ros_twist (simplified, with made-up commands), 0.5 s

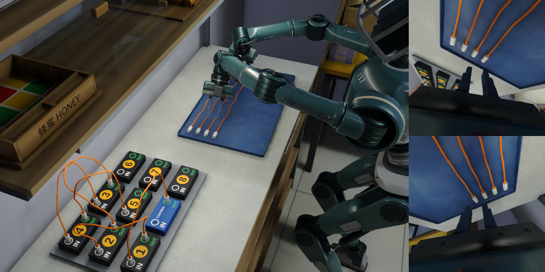R 625 -215 906, 7 -49 -87, 99 -6 11, 24. L 583 176 907, -5 50 -86, -92 -36 -15, 24. Base. Camera 25 1299 1882, 36 -67 -65, -88 -47 0

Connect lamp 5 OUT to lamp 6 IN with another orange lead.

right_twist: {linear: {x: -0.006, y: -0.063, z: -0.030}, angular: {x: -0.58, y: 0.18, z: 0.24}}
right_gripper: {position: 0.024}
left_twist: {linear: {x: -0.026, y: 0.020, z: -0.031}, angular: {x: 0.48, y: 0.39, z: -0.33}}
left_gripper: {position: 0.024}
cmd_vel: {linear: {x: 0.000, y: 0.000}, angular: {z: 0.000}}
